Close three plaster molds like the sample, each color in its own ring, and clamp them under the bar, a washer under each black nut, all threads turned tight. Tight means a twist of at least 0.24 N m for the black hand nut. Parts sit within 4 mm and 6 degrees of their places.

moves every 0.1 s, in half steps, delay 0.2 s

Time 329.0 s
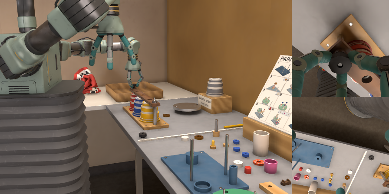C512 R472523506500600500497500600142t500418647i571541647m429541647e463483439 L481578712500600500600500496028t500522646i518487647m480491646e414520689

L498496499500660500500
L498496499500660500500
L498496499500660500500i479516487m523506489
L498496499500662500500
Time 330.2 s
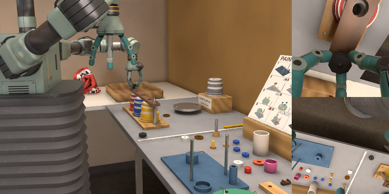C512 R472523506500600500497500600142t500418647i571541647m429541647e463483439 L481578713500600500461500408028t500522646i519488647m481491646e414518689

Lt500493497i487509494m512503495
L499496497500498500500t500498499i495503498m504501499
L499496497501494498500t500501500i501500500m499500500
L499496497500482500500t500502500i502499500m498499500
L499496497500468500500t500503500i503498500m498498500
L499496497500442500500t500504500i504498500m497497500
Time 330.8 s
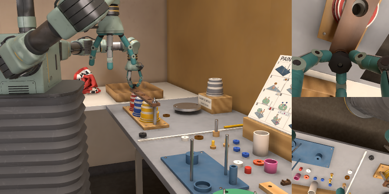C512 R472523506500600500497500600142t500418647i571541647m429541647e463483439 L481578713500600500461500408031t500523646i520488647m479490647e414518689

L499496497500414500500t500506500i505497500m495496500
L496496498500386500500t500504500i504498500m496497500
L496496498500364500500
L496496498500352500500
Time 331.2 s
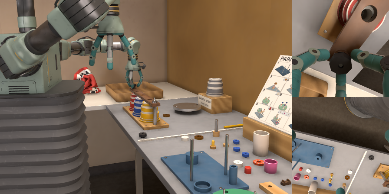C512 R472523506500600500497500600142t500418647i571541647m429541647e463483439 L482578713500600500484500401040t500528646i524485647m476487647e415519689

L496496498500344500500m500499500
L497496496500342500500
L497496496500342500500e504500500
L497496496502342501500
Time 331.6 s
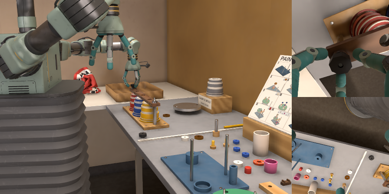C512 R472523506500600500497500600142t500418647i571541647m429541647e463483439 L482578713500600500552500414045t500530646i526484647m473485647e415519689

L498496499502342501500
L498496499500340500500
L498498499500340500500
L499496497501340498500
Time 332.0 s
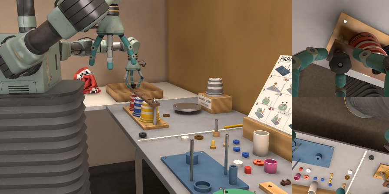C512 R472523506500600500497500600142t500418647i571541647m429541647e463483439 L481578713500600500598500478045t500530646i526484647m474485647e414519689

L497496496500340500500
L497496496500342500500
L496496498500342500500
L496496498500342500500
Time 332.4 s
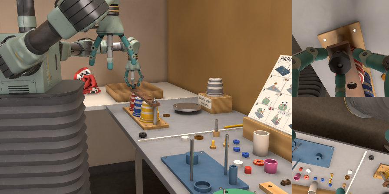C512 R472523506500600500497500600142t500418647i571541647m429541647e463483439 L482578713500600500583500556045t500530646i526484647m474485647e415520689

L499496497500340500500
L499496497500340500500
L499496497500340500500
L496496498500340500500
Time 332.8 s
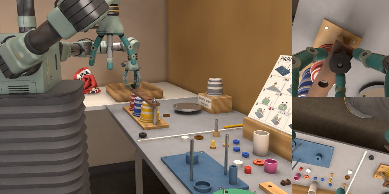C512 R472523506500600500497500600142t500418647i571541647m429541647e463483439 L481578713500600500517500599045t500530646i526484647m474485647e414521689

L496496498500340500500
L497496496500342500500
L497496496500342500500e507502499
L499496497500342500500
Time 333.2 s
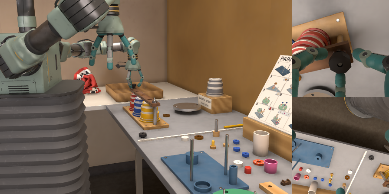C512 R472523506500600500497500600142t500418647i571541647m429541647e463483439 L482577713500600500440500580045t500530646i526484647m474485647e415522689

L497496496500340500500
L496496498500340500500
L496496498500348500500
L496498498500386500500
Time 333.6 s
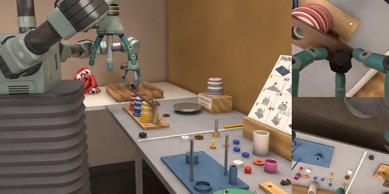C512 R472523506500600500497500600142t500418647i571541647m429541647e463483439 L482577713500600500401500512045t500530646i526484647m474485647e415523689

L498496499500430500500
hold
hold
hold
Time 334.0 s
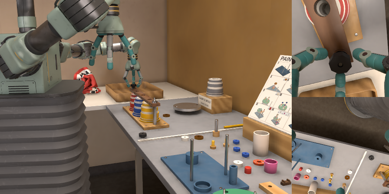C512 R472523506500600500497500600142t500418647i571541647m429541647e463483439 L481577713500600500414500448045t500530646i526484647m474485647e415523689

hold
L497498496501502498500t500497501i496503500m504502500
L497498496501506498500t500496501i495503500m505503500
L497498496500516500500t500496500i495503500
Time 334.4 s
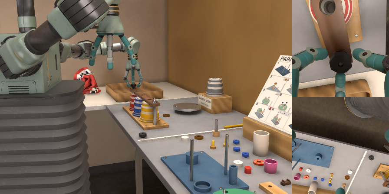C512 R472523506500600500497500600142t500418647i571541647m429541647e463483439 L482577713500600500417500444045t500530646i526484647m474485647e415524689

L496496498500528500500t500494500i495503500m505503500
L496496498500552500500t500494500i495503500m505503500
L496496498500578500500t500497500i495503500m505503500
L497496496500610500500t500496498i495503498m505502498
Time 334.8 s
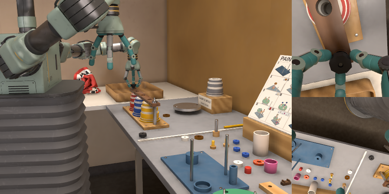C512 R472523506500600500497500600142t500418647i571541647m429541647e463483439 L482578713500600500413500451033t500525647i521488647m479488647e415523689

L497498496500634500500t500490495i488509493m513506493
L497498496500648500500t500487494i483511490m518508491
L497496496500656500500i484511491
L497494496501660498500m517507492
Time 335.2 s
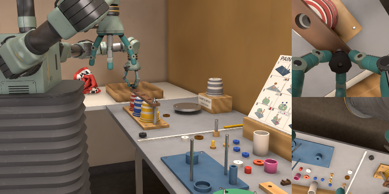C512 R472523506500600500497500600142t500418647i571541647m429541647e463483439 L481578713500600500400500502029t500523646i519488647m480490647e415523689

L497494496501660498500
L497496496501660498500t500487494i483513490m519508490
L497496496502660501500t500485494i481514489m521509489
L497496496502662501500t500483493i479515487m523510488
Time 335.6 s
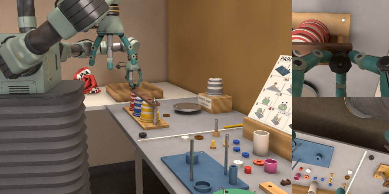C512 R472523506500600500497500600142t500418647i571541647m429541647e463483439 L482578713500600500433500574029t500522646i518488647m480490646e414522689

L496494498502662501500m523509488
L496494498500662500500
L496494498500660500500
L496496498500660500500
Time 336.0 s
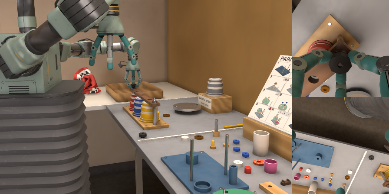C512 R472523506500600500497500600142t500418647i571541647m429541647e463483439 L482578713500600500508500600028t500522646i519488647m480490646e414521689

L496494498500660500500
L496496498500662500500
L496494498500662500500
L496496498500662500500
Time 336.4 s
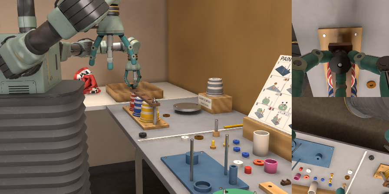C512 R472523506500600500497500600142t500418647i571541647m429541647e463483439 L482578712500600500578500563028t500522646i519488647m480490646e414521689

L496494498500660500500
L496496498500660500500i479516487m524508488
L498494499500660500500
L498496499500662500500
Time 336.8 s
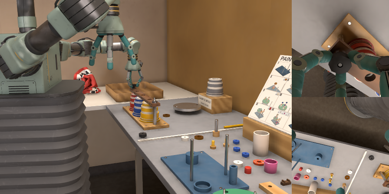C512 R472523506500600500497500600142t500418647i571541647m429541647e463483439 L481578712500600500599500486028t500522646i519488647m481490646e414520689

L498494499500662500500
L498496499501662498500
L498496499500660500500
L498496499500660500500
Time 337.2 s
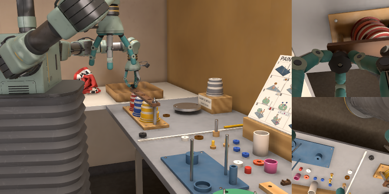C512 R472523506500600500497500600142t500418647i571541647m429541647e463483439 L481578712500600500557500418028t500522646i519489647m481489646e414519689

L499494497500654500500e509490500
L499494497500616500500
hold
L499494497500532500500t500486494i481512489m520506491
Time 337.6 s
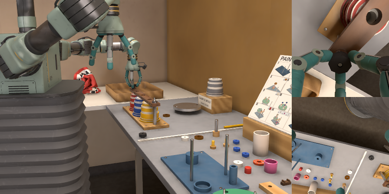C512 R472523506500600500497500600142t500418647i571541647m429541647e463483439 L481578713500600500481500402028t500522646i519489647m481489646e414519689

Lt500488495i483511491m518505492
Lt500489495i484511491m517504492
Lt500487494i481512489m519506491
Lt500485494i479513488m521507490
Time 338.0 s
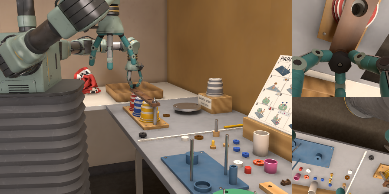C512 R472523506500600500497500600142t500418647i571541647m429541647e464483439 L481578713500600500460500408028t500522646i520489647m481489646e414518689

Lt500488495i483511491m517506492
L499494497501498498500t500496499i494504498m506502498
L499496497501494498500t500501500i501500500m499500500
L499496497501482498500t500502500i502499500m498499500
L499496497500468500500t500503500i503498500m498498500
L499496497500442500500t500504500i504498500m497498500
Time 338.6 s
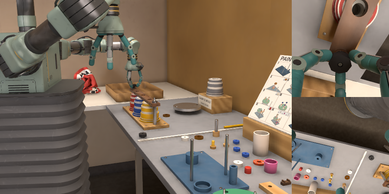C512 R472523506500600500497500600142t500418647i571541647m429541647e464483439 L481578713500600500461500408032t500524647i521488647m480489647e414518689

L499496497500414500500t500506500i505497500m495497500
L497496496500386500500t500504500
L496496498500364500500
L496496498500352500500
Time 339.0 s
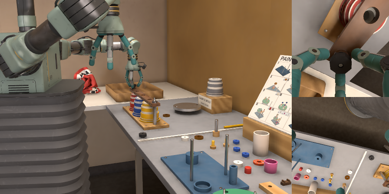C512 R472523506500600500497500600142t500418647i571541647m429541647e464483439 L482578713500600500490500401042t500530647i525486647m476486647e414518689

L496498498500344500500
L499496497500342500500
L499498497500342500500
L499496497500342500500
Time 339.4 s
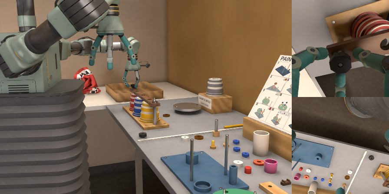C512 R472523506500600500497500600142t500418647i571541647m429541647e464483439 L482578713500600500560500420045t500530647i527485647m474485647e414519689

L496496498500340500500
L496496498501340498500
L496496498500340500500
L497496496500340500500
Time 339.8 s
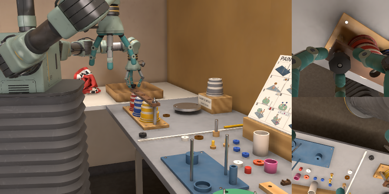C512 R472523506500600500497500600142t500418647i571541647m429541647e464483439 L482578713500600500599500488045t500530647i527485647m474485647e415520689

L497496496500340500500
L499498497500340500500
L499496497500342500500e507502499
L497496496500342500500
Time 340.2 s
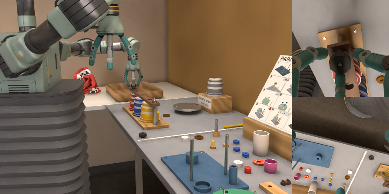C512 R472523506500600500497500600142t500418647i571541647m429541647e464483439 L482578713500600500577500564045t500530647i527485647m474485647e415521689

L496496498500342500500
L496496498500340500500
L496496498500340500500
L497498496500340500500
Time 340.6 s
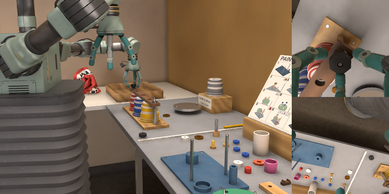C512 R472523506500600500497500600142t500418647i571541647m429541647e463483439 L482578713500600500507500600045t500530647i527485647m474485647e415521689

L499496497500340500500
L499498497500342500500
L499496497500340500500
L496496498500340500500
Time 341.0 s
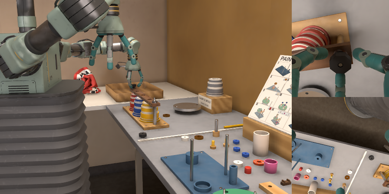C512 R472523506500600500497500600142t500418647i571541647m429541647e463483439 L482578713500600500432500574045t500530647i527485647m474485647e415522689

L496496498500340500500
L496496498500342500500
L496496498500348500500
L496496498500386500500
